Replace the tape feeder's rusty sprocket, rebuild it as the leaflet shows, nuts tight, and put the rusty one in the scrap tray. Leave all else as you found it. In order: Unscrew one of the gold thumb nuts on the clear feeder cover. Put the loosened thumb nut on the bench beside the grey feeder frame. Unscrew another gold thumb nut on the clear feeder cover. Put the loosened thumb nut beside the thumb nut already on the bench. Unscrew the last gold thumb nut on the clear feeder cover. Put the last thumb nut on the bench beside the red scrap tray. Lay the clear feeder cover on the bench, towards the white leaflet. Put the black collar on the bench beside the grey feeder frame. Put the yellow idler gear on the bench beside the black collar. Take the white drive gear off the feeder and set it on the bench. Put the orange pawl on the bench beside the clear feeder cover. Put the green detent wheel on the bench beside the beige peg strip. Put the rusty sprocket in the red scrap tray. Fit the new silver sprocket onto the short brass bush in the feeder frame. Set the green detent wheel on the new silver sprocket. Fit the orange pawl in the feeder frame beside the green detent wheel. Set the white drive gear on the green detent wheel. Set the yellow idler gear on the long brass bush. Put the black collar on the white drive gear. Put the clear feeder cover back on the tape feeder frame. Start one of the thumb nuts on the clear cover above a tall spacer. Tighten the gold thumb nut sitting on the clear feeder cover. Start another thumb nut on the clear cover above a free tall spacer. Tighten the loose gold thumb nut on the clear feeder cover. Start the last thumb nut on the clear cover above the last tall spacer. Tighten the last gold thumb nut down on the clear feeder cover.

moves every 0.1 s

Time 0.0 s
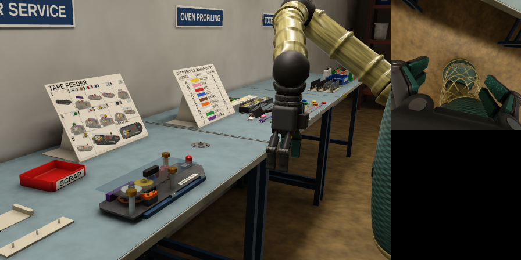C515 R556583486500600500543500590112e583490598

hold
R500498500
R500492500e500492500
R500484500e500484500
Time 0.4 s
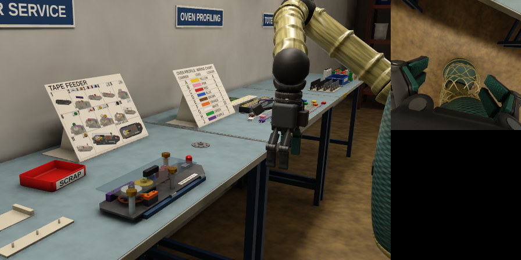C515 R556580486500600500543500590112e583489599

R500478499e500479500
R500474499e501478500
R500476500e501478500
R501479500e501479500
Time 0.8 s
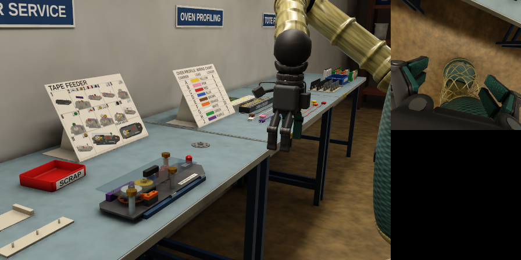C515 R556570486500600500543500590112e584479599

R500481500e500480500
R500481500e499480500
R500479500e499479500
R500478500e500478500
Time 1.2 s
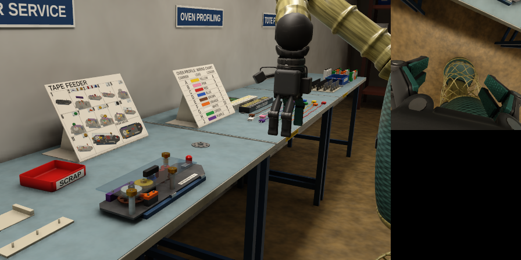C515 R556560486500600500543500590112e583470599

R500479499e500479499
R500484499e499481499
R500491500e498487499
hold
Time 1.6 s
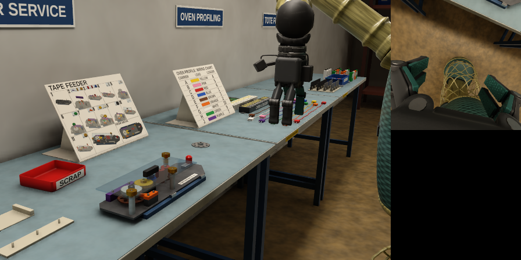C515 R556555486500600500543500590112e583462598

hold
hold
hold
hold
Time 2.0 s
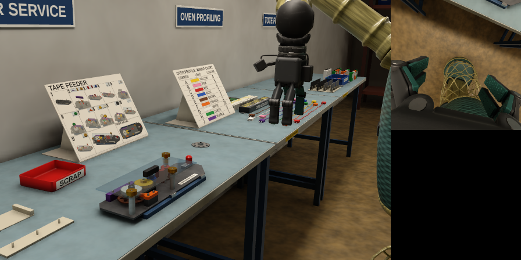C515 R556555486500600500543500590112e583462598

B501500504
B505500515
B511500530
R498501499 B516501545
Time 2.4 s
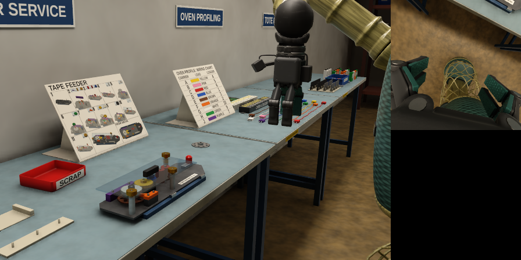C515 R553555480500600500537500593112e576462596

R498501498 B520501557
B523501564
B524502568
B524502569
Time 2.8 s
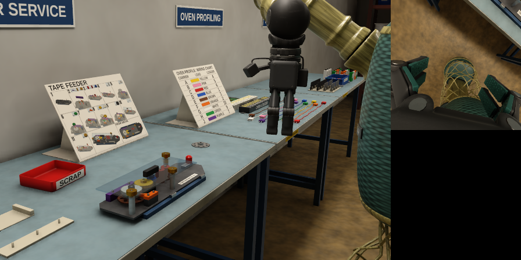C515 R547555461500600500518500598112e547462579

B522501562
B519501553
B516501543
B510500528
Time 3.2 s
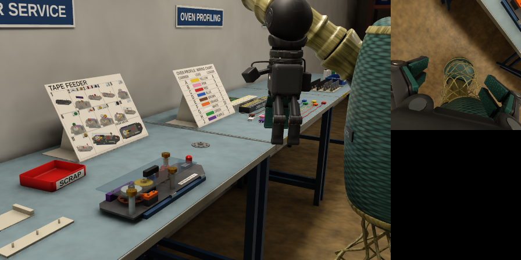C515 R544555446500600500503500600112e525462561

R500500501 B504500512
R502499502
hold
hold
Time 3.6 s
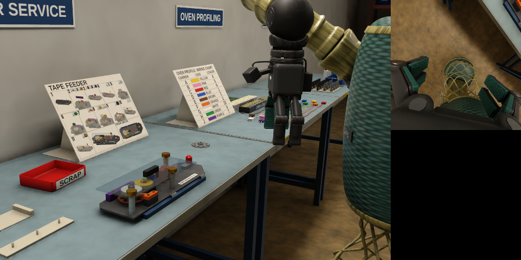C515 R544555446500600500502500600112e523462559

hold
hold
hold
hold
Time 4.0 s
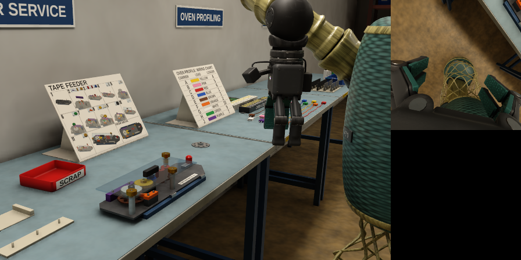C515 R544555446500600500502500600112e523462559

R499500500500501500500
R498500501500502500500
R498499502500504500500
R496499502500505500500e499503504
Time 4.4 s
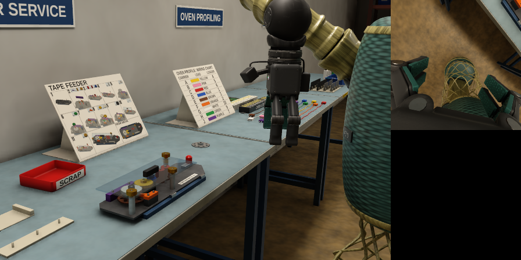C515 R544555446500600500507500600112e523462560

R495499502499507500500e498505506
R493500503499509500500e498504507
R492499505499510500500e499503508
R492499506499512500500e499505510
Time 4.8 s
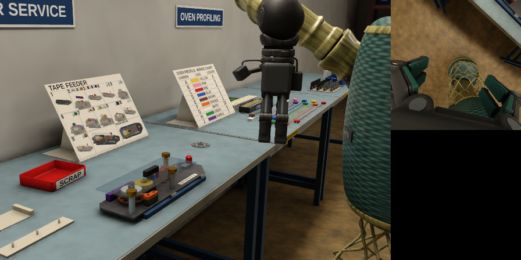C515 R540554448500600499521501598112e522464563

R491499506499513500500e499505510
R489499507500514500500e500504510
R488499508500516500500e500505511
R488499508499518501500e499506513
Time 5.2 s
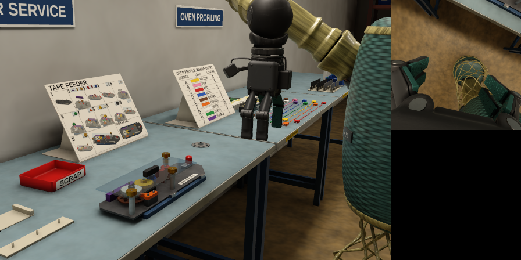C515 R535554451500600498543502590112e522466568

R487499510499519501500e499506514
R485499511499520500500e500507515
R484500511499521499500e500508516
R484500512499523500500e500508517
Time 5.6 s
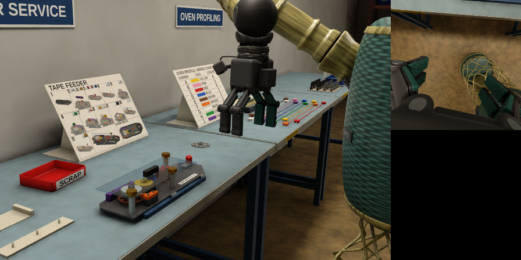C515 R528554455499600496569503572112e521469574

R484500514499524500500e501508518
R484501515498524500500e501509519
R483501516498526499500e502509520
R482502517499527499500e502509519
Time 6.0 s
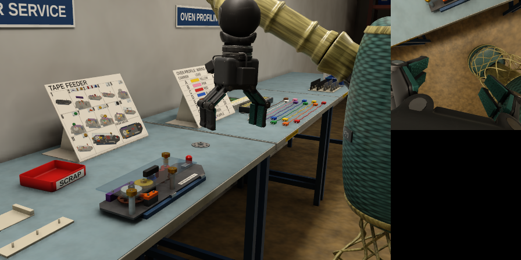C515 R520554462498600494592504540112e521473583

R482502517499528499500e502511519
R482503518499528499500e502512520
R482503520499529499500e503511521
R482503521499530499500e504510521
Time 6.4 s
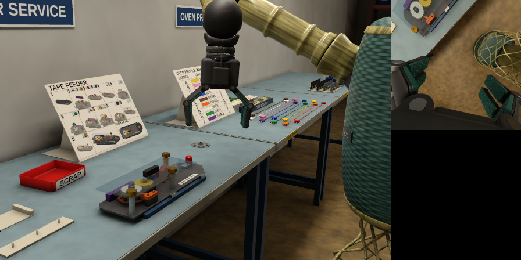C515 R512555470497600493600502496112e522478592

R482504521499530499500e504512521
R482505522499531499500e504513522
R482506524499532498500e505513522
R482506525499532498500e506513522
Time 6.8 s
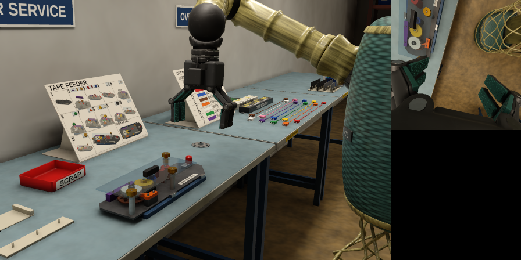C515 R503558480497600493587499450112e524484601

R483507525499532498500e507513521
R484507525499532499500e507513521
R485507526499532499500e508513521
R486508527499532498500e509512521
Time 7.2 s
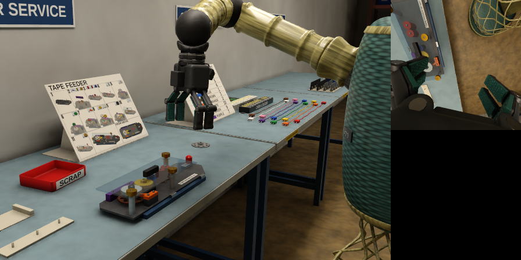C515 R496561491496600492552496415112e527490611

R487509527499532498500e509513520
R487509528500532498500e509513520
R487510528500532498500e509513519
R488510527499532498500e509513517
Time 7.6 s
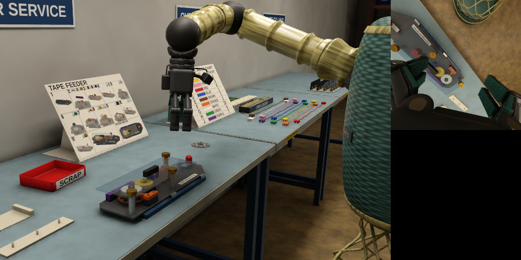C515 R489565503496600493505493400112e530496620

R490511528500531498500e510513518
R491511528500530498500e511512518
R492510527500530498500e511512517
R493510527500529498500e511512516
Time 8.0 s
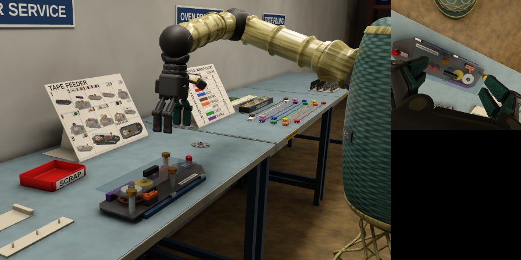C515 R485570516497600494459493409112e535502628

R493511526500528498500e510511514
R494511526501528499500e511510515
R495510525501527499500e511512515
R496510525500525498500e511510513
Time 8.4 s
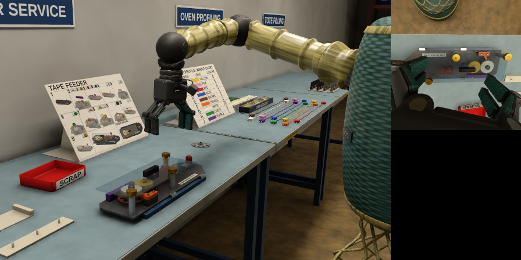C515 R482575527497600496425495434112e539507635

R496510524500524498500e511508512
R497510522501523499500e510508511
R498510521501522499500e510509511
R499509520501521499500e509507509
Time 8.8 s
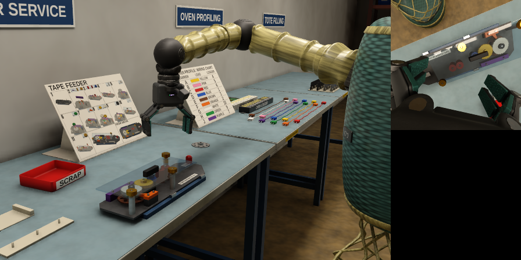C515 R480579537498600497407497464112e544511641

R499508519501520499500e509507509
R500508518501518499500e509507509
R500507516501516499500e508507508
R500506515501515499500e507507507
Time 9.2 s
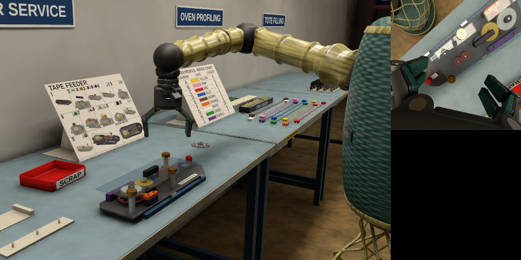C515 R479583545499600498400499490112e548514645

R500506514501514499500
R500506512501512500500
R501505510501510500500
R501504508500509499500
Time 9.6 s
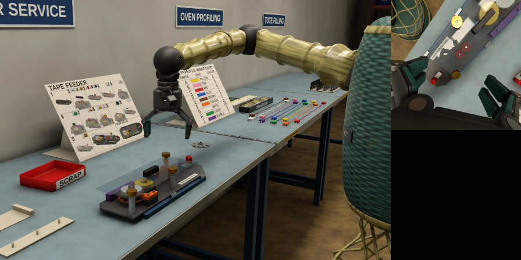C515 R479585550500600499400500508112e550515647

R501503507500508499500
R500503506501506500500e503505503
R500502504501504500500
hold
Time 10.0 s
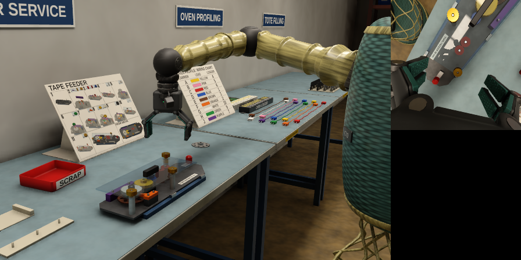C515 R479586553500600500401500517112e552517649

R500499500500501500500
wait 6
R500500499
hold
hold
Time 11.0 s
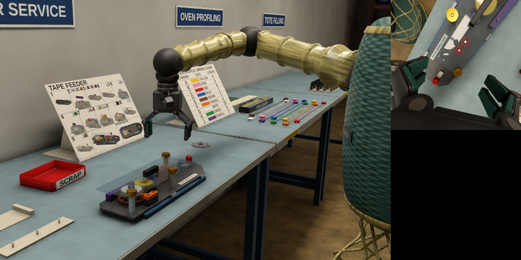C515 R479586553500600500401500517112e552517649

R500499499
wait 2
R498502504500500500460
R496506509500500500460
R497511509500500500460
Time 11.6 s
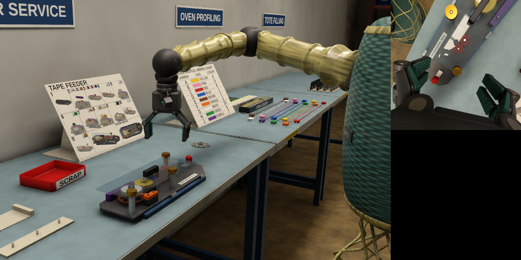C515 R478587554500600500401500517096e552517649

R498515506500500500460
R499518503500500501460
R500520500
R501518499500500500500
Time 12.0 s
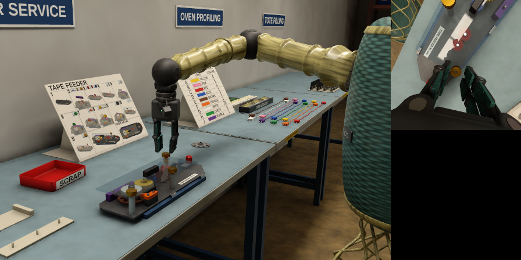C515 R477595556500600500401500517032e552520650

R500513500
R500507500
hold
hold
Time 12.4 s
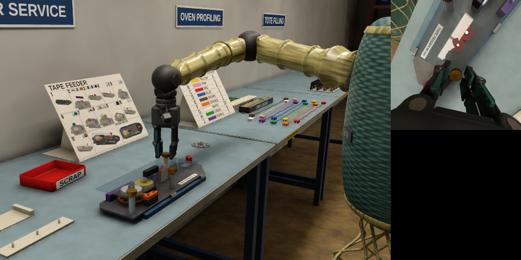C515 R477599556500600500401500517032e552521650

hold
R500500499500484500478e500502500
R500500499500466500500
R500499499500456500500e500504501
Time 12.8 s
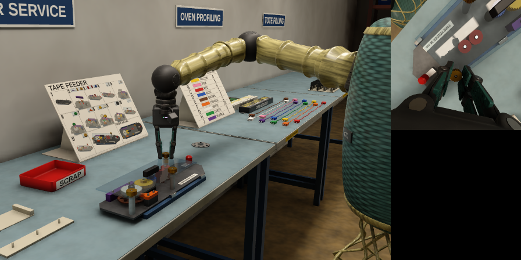C515 R477599556500600500401500484022e552522650

R500499499500452500500
R500499499500450500500
R500499499500449500500e500502500
R500499499500449500500
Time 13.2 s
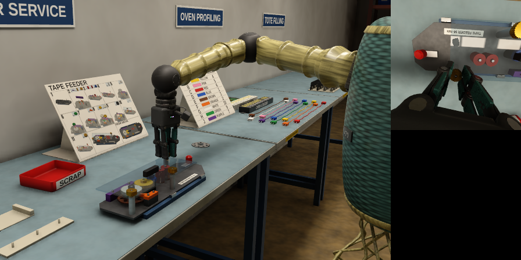C515 R477599556500600500440500420022e552523650

R500499499500449500500
R500499499500449500500e501501501
R500499499500449500500
R500499499500449500500e500504501
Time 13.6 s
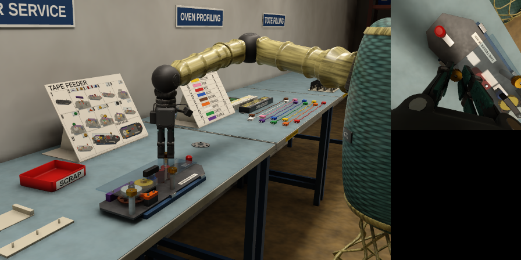C515 R477599556500600500513500401022e552523650

R500499499500449500500
R500499499500449500500
R500499499500449500500
R500499499500449500500e500503500
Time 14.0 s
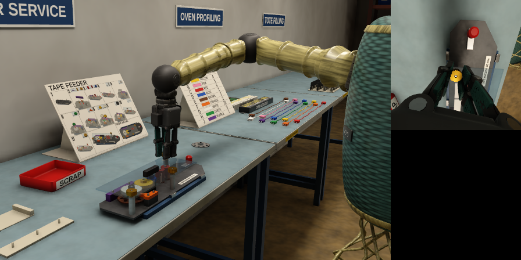C515 R477599556500600500579500439022e552523650

R500499499500450500500
R500499499500449499500
R500499499500449499500e500503501
R500499499500449500500
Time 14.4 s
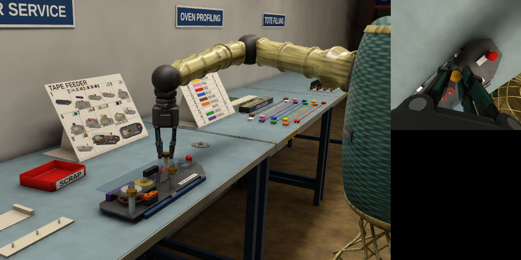C515 R477599556500600500599500512022e552525650

R500499499500449500500
R500499499500449499500e500500500
R500499499500450499500
R500499499500450499500e500504501
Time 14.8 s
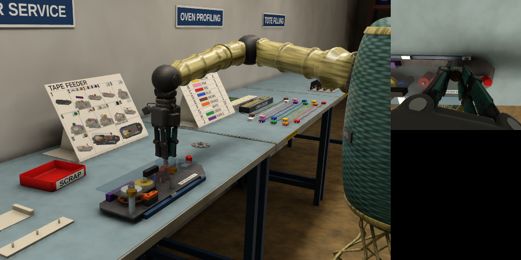C515 R477599556500600500563500578022e552525650

R501499499500449499500
R501499499500449499500
R501499499500449500500
R501499499500449500500e500503500
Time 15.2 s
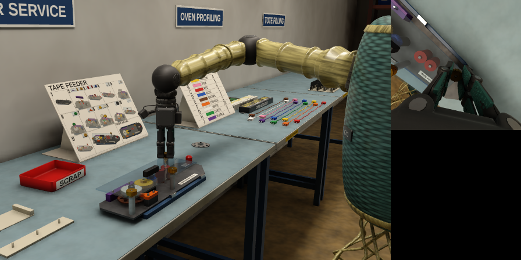C515 R477599556500600500490500600022e552525650

R501499499500453499500
R501499499500459499500
R501499499500472500500
R501499499500488500500
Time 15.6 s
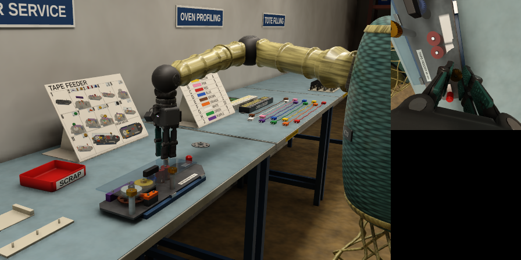C515 R477599556500600500442500582022e552526650

hold
hold
R501499499500517500514
R501499499500534500509e500503500
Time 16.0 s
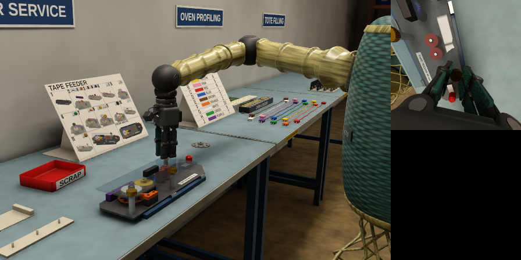C515 R477599556500600500456500590032e552525650

R500499499500544500500
R500500500500549500500
R500499500500551500500
R500500500500551500500e500500500
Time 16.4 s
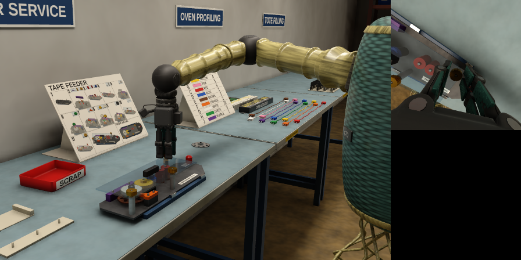C515 R477599556500600500529500596031e552525650

R500500500500551500500
R500500500500551500500
R500499499500551500500e499500499
R500499499500551500500
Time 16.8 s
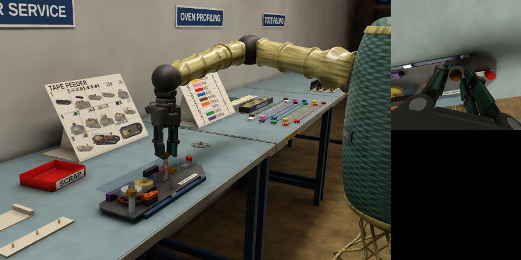C515 R477599556500600500588500548031e552525650

R500500499500550500500
R500499500500550500500e500500500
R500499499500551500500
R500500499500551500500
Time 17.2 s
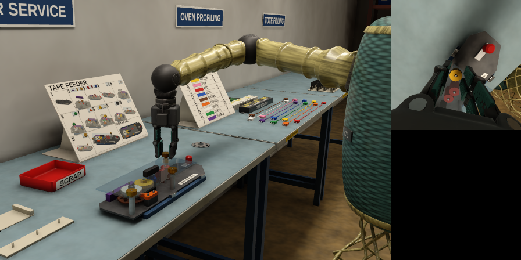C515 R477599556500600500596500473031e552525650

R500500499500551500500
R501499500500551500500e501499500
R501500500500550500500
R501500500500551500500e500501500
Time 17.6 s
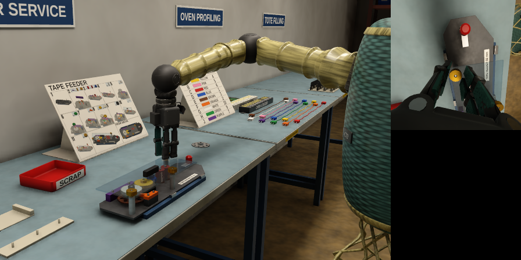C515 R477599556500600499550500413031e552524650

R500499499501551500500
R500500499501551500500
R500500499500550500500e500500500
R500499500500550500500
